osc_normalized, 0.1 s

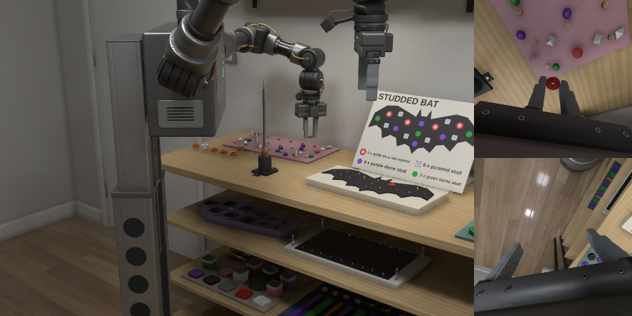R 477 -416 450, 0 0 -100, 0 100 0, 110. L 419 537 102, 0 0 -100, 97 25 0, 23. Base. Camera 286 -1647 679, -6 95 -29, 100 6 -2

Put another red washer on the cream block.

[0.000, 0.000, 0.000, 0.000, 0.000, 0.000, -1.00, 0.072, -0.126, -0.001, 0.000, 0.000, 0.000, 0.67, 0.000, 0.000, 0.000]
